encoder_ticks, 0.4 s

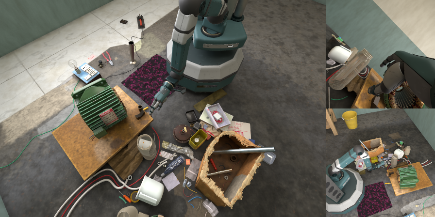R joints 38 53 122 -72 -3, 525 -345 240, 49 -42 -76, 63 -44 64, 48, tips 15 3 124, 16 90 125, 7 43 74. Torso joints 18. Camera 931 -280 1015, -47 -2 -88, 0 100 -3
2479,2649,3441,1224,2017,48,15,3,124,16,90,125,7,43,74,18

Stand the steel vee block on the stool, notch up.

2569,2672,3391,1327,2031,48,15,3,124,16,90,125,7,43,74,18
